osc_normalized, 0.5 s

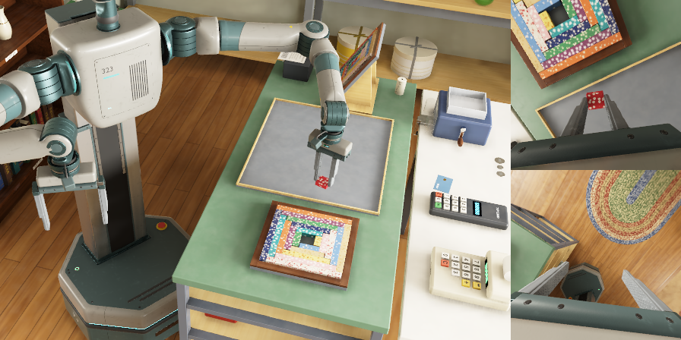R 491 -360 271, -1 0 -100, -47 -88 0, 128. L 603 421 81, -1 -1 -100, -95 -32 1, 38. Base. Camera 1557 -724 1341, -57 51 -64, 64 77 4

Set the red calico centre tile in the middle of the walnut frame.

[0.001, -0.002, -0.001, 0.000, 0.000, 0.000, -1.00, 0.509, -0.502, 0.049, 0.000, -0.001, 0.245, 1.00, 0.000, 0.000, 0.000]
